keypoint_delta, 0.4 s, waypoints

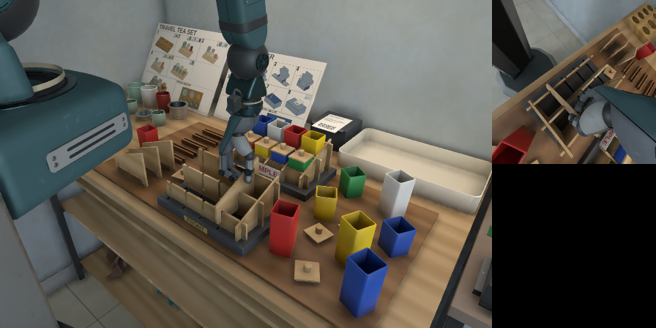R 15 388 593, 47 80 -37, -68 59 43, 0, tips 19 57 116, 23 70 101, 3 72 107. Base. Camera 498, 0 51 86, 100 0 0

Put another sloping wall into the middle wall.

R500518500500501499500501499t500508494i500498500m500499500
